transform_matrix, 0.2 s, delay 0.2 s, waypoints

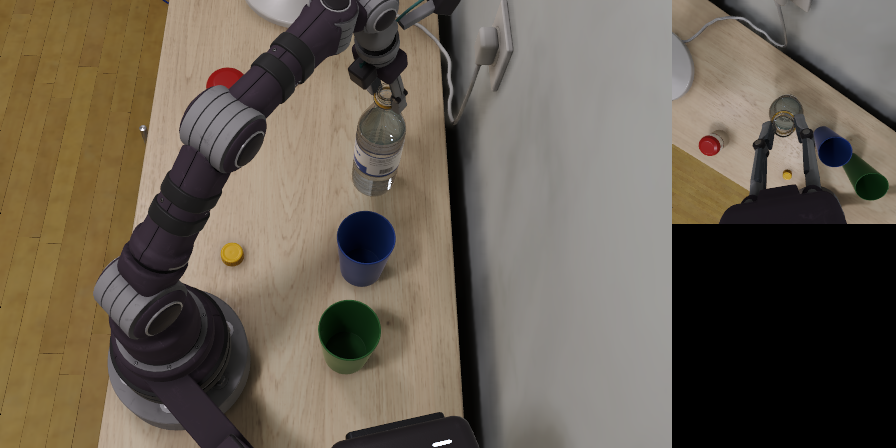R 366 23 212, 26 1 -97, 6 -100 0, 26. Camera -42 -278 879, 33 29 -90, 72 -70 4
matrix: 0.963 0.060 0.262 0.366 0.059 -0.998 0.013 0.023 0.262 0.003 -0.965 0.212; gripper: 0.026

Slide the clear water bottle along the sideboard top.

matrix: 0.963 0.060 0.263 0.340 0.058 -0.998 0.017 0.025 0.263 -0.001 -0.965 0.220; gripper: 0.020
